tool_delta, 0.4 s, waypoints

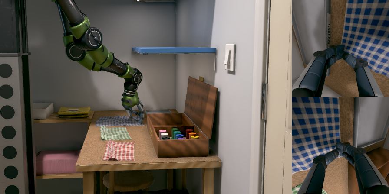R -34 391 1889, 43 90 3, 90 -43 7, 0, tips 0 1 143, 12 -3 144, -12 1 145. L -40 390 2074, 44 90 3, -89 44 -8, 0, tips 0 -1 143, 12 0 146, -12 2 145. Base. Camera 410, 0 14 99, 100 1 0

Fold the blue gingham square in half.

R496465459519500501543t500468502i500531502m500532501 L498536459481500501546t500534503i500468501m500467502 B500500500
